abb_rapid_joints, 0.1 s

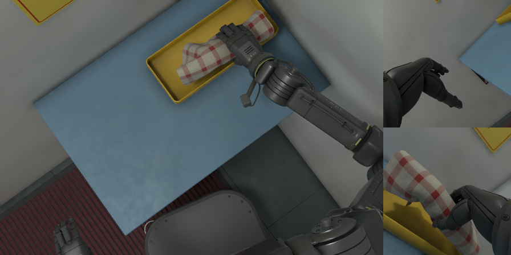R joints 7 48 -27 106 16 -30 34, 539 -251 120, 41 10 -91, 88 22 42, 52, tips 19 7 105, 17 72 105, 2 71 106, -10 69 102, -23 64 91. L joints -36 65 -43 136 -62 -67 104, 268 252 91, 45 8 -89, -89 -8 -46, 74, tips 13 5 105, 18 -80 107, 3 -83 105, -11 -83 102, -23 -82 89. Torso joints 872. Base. Camera 257 -40 1296, 12 -4 -99, -40 -92 -1
T_ROB_R: MoveAbsJ [7.1,48.3,-27.5,106.4,16.0,-30.4,34.1], vmax, fine, tool0;
T_ROB_R: g_MoveTo 52.2;
T_ROB_R: Set_thumb [18.6,6.6,104.7];
T_ROB_R: Set_index [16.6,72.1,105.3];
T_ROB_R: Set_middle [2.3,70.8,105.7];
T_ROB_R: Set_ring [-10.4,68.8,101.8];
T_ROB_R: Set_little [-23.5,63.5,91.4];
T_ROB_L: MoveAbsJ [-35.6,64.6,-43.1,135.7,-62.0,-67.5,103.9], vmax, fine, tool0;
T_ROB_L: g_MoveTo 74.0;
T_ROB_L: Set_thumb [12.7,5.0,104.7];
T_ROB_L: Set_index [17.7,-80.1,106.9];
T_ROB_L: Set_middle [3.3,-83.1,105.5];
T_ROB_L: Set_ring [-10.8,-83.3,102.4];
T_ROB_L: Set_little [-23.2,-82.1,88.8];
Set_torso [872.1];
Set_base [0.0,0.0,0.0];

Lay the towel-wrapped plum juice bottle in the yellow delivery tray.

T_ROB_R: MoveAbsJ [6.8,47.7,-27.6,105.4,15.4,-29.5,33.9], vmax, fine, tool0;
T_ROB_R: g_MoveTo 37.2;
T_ROB_R: Set_thumb [16.7,51.3,89.7];
T_ROB_R: Set_index [16.9,45.2,100.3];
T_ROB_R: Set_middle [3.3,55.9,102.6];
T_ROB_R: Set_ring [-9.8,63.7,101.2];
T_ROB_R: Set_little [-23.4,61.9,91.4];
T_ROB_L: MoveAbsJ [-35.6,64.6,-43.1,135.7,-62.1,-67.5,103.9], vmax, fine, tool0;
T_ROB_L: g_MoveTo 74.2;
T_ROB_L: Set_thumb [12.6,4.6,104.4];
T_ROB_L: Set_index [17.2,-82.7,105.7];
T_ROB_L: Set_middle [3.5,-83.0,105.2];
T_ROB_L: Set_ring [-10.9,-82.7,102.7];
T_ROB_L: Set_little [-23.5,-82.4,88.8];
